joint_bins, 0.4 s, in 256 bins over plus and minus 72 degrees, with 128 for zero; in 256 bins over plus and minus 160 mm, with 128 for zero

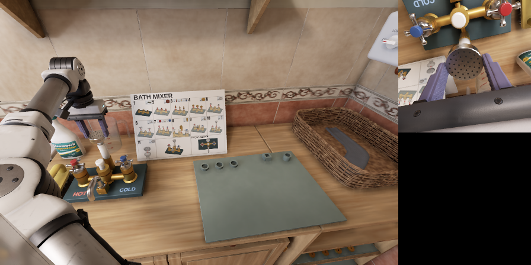R joints -94 105 87 55 79 101 3, 509 591 1095, 0 0 -100, -57 82 0, 54. Torso joints 667. Base. Head 28 37. Camera 247 41 1473, 70 37 -61, 47 -88 0

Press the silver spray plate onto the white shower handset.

128 128 128 128 128 128 128 161 128 128 128 128 128 128
